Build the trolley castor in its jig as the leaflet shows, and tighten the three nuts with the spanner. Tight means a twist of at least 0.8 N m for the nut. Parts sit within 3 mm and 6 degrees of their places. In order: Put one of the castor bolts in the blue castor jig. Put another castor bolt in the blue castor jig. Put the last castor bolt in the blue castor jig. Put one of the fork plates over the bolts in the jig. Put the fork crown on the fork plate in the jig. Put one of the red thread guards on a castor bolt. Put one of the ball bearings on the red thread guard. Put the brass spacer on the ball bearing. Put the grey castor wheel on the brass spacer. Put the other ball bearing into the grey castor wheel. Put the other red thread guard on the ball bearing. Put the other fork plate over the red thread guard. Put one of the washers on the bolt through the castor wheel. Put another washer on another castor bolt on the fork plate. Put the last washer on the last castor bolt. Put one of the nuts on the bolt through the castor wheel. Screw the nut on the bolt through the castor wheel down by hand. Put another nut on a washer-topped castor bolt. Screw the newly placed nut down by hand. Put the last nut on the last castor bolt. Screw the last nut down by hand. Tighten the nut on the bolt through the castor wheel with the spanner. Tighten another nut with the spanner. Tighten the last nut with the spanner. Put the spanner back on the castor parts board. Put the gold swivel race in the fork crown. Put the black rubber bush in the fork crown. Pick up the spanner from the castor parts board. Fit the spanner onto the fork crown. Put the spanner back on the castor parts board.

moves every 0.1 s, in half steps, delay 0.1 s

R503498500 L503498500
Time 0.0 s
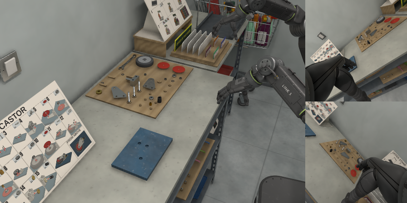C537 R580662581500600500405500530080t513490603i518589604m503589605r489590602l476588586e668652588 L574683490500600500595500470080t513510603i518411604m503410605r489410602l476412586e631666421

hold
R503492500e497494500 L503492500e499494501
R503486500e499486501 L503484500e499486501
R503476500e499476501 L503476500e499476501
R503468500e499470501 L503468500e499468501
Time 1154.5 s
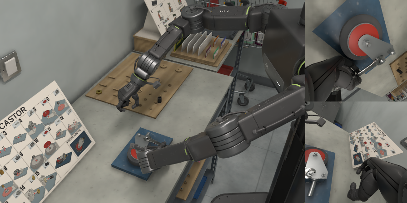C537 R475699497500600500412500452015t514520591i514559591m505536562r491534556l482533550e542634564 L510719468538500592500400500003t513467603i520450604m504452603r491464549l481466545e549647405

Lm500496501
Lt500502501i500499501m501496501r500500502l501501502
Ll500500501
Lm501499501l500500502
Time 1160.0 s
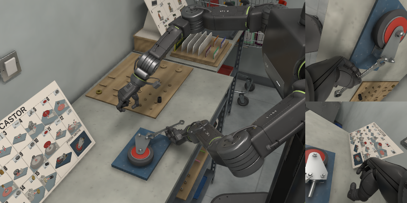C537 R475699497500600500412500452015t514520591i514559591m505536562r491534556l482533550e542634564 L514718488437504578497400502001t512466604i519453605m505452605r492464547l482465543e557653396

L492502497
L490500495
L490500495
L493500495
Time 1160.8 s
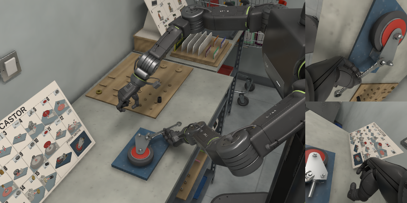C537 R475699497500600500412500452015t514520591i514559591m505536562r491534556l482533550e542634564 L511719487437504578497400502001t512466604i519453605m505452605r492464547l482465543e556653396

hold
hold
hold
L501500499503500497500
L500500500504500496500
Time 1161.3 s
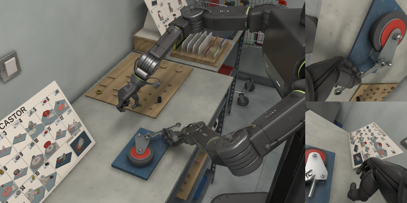C537 R475699497500600500412500452015t514520591i514559591m505536562r491534556l482533550e542634564 L511719487437504578497400502001t512466604i520454605m505452605r492464547l482465543e556653396

hold
hold
hold
L497498503501504504500
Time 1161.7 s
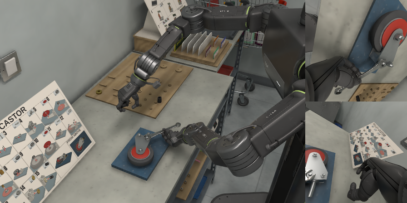C537 R475699497500600500412500452015t514520591i514559591m505536562r491534556l482533550e542634564 L511719487437504578495400500001t512466604i519454605m505452605r492464547l482465543e556653396

L494498508501508510500t501495498i500503499
L494496508501508510500t500498500i500501500m500501500
L497496505t500501500i500499500m500499500
L498494507500502503500t500501500i500499500m500498500
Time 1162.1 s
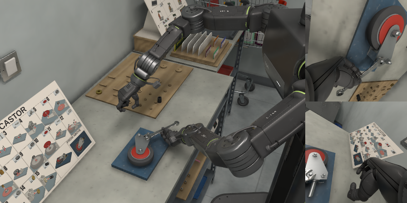C537 R475699497500600500412500452015t514520591i514559591m505536562r491534556l482533550e542634564 L510719488440501580499400500002t511467605i520453605m505452606r492464547l482465543e557654397

L498494507t500502500i500498500m500498500
L497494508500504500500t500503500i500498500m500497500
L497494508500504500500t500503500i499497500m500497500
L495494510500504500500
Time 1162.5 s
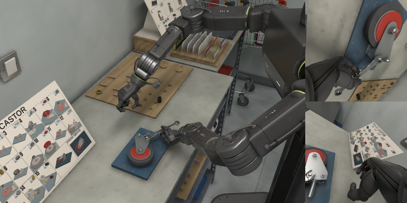C537 R475699497500600500412500452015t514520591i514559591m505536562r491534556l482533550e542634564 L509718490441500581500400500007t511469604i520450606m505448606r492464547l482465543e556654397

L495496510500504500500i499499499
L495496507500504500500t500501500i500500499m500501500
L497496505500504500500
L498496504
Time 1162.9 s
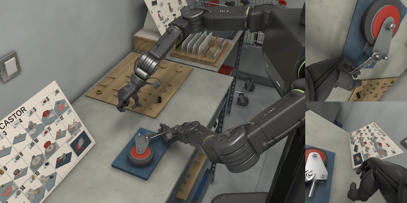C537 R475699497500600500412500452015t514520591i514559591m505536562r491534556l482533550e542634564 L508718491443500582499400500010t511471604i519447605m505448606r492464547l482465543e555653399

Li500501500
Li500502500
hold
hold
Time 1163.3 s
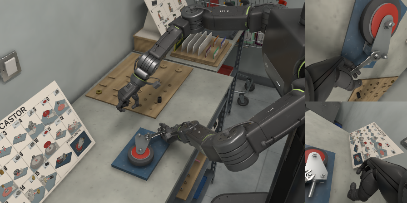C537 R475699497500600500412500452015t514520591i514559591m505536562r491534556l482533550e542634564 L507717492444500583499400500010t511471604i519447605m505448606r492464547l482465543e554652399

hold
L504496496501502499500i500502500
L506494492503504495500
L511494488506506492500i500502499
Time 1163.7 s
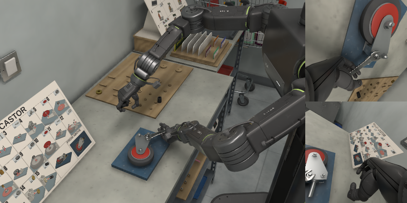C537 R475699497500600500412500452015t514520591i514559591m505536562r491534556l482533550e542634564 L508717492444500583499400500010t511471604i520448605m505448606r492464547l482465543e554652399

L512496487508506488500
L514500485508508488500
L512502484508508488500
L511504485506506489500
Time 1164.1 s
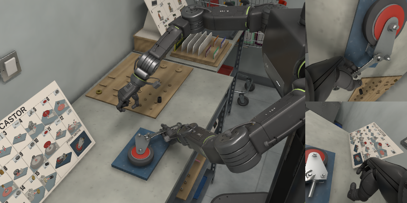C537 R475699497500600500412500452015t514520591i514559591m505536562r491534556l482533550e542634564 L509717489448500585492400495010t511471604i520449605m505448606r492464547l482465543e555650397

L511506488505506490500
L506504492503504495500
Li500499501
L500500503501494499500m500501499
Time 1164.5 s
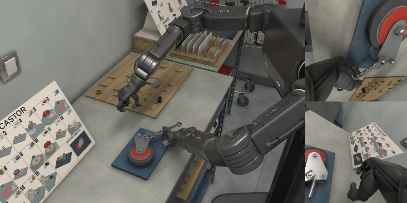C537 R475699497500600500412500452015t514520591i514559591m505536562r491534556l482533550e542634564 L511718488450500587487401493010t511471604i520450604m505448606r492464547l482465543e555650395

L498500507500488500500
Li500501500
hold
hold
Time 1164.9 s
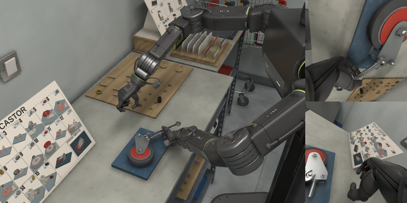C537 R475699497500600500412500452015t514520591i514559591m505536562r491534556l482533550e542634564 L510718488446500584487401492010t511471604i520449605m505448605r492464547l482465543e556651395

hold
Lt501495500i500505500m499500500r500502508l501502507
Lm500499500
Lt501495500i500505500m501500500
Lt501495500i500499500m501500500
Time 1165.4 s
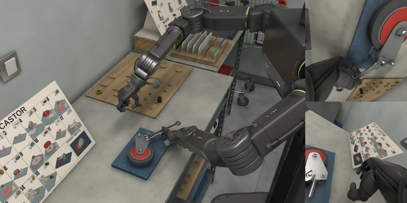C537 R475699497500600500412500452015t514520591i514559591m505536562r491534556l482533550e542634564 L510718488446500584487401492005t512468605i520452606m505448605r492466553l482467548e556651395

Lt501496499i499503499m500502500
Lt501493496i499506497m499504498r500500498l500500498
Lt501490495i498510496m499506497
L501498501r500500498
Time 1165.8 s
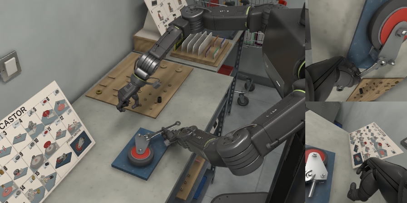C537 R475699497500600500412500452015t514520591i514559591m505536562r491534556l482533550e542634564 L510718488446500584487401492001t512465604i520452606m505449605r492466555l482467549e556651395

Lm500504499r500500498l501500498
L503500500t502490496r500500498
Lr500500498l501500498
L503500497500502500500r500500498l500500498
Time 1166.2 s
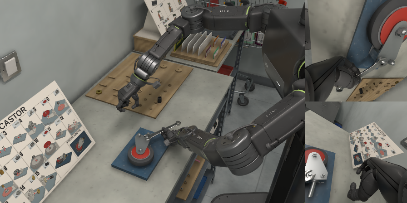C537 R475699497500600500412500452015t514520591i514559591m505536562r491534556l482533550e542634564 L510718488446500584487401492000t512464603i520453605m505450604r492466552l483467547e556651395

L503500497500504500500
Lr500500498l500500498
hold
L503498500500496500500
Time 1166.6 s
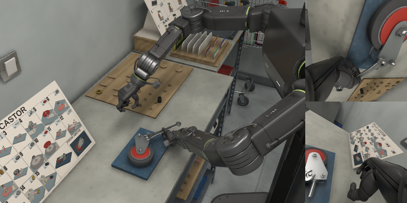C537 R475699497500600500412500452015t514520591i514559591m505536562r491534556l482533550e542634564 L510718488447500585487401492000t512464603i520453605m505450604r492466550l482467545e556651395

L501498501r500499499l500499499
hold
hold
hold
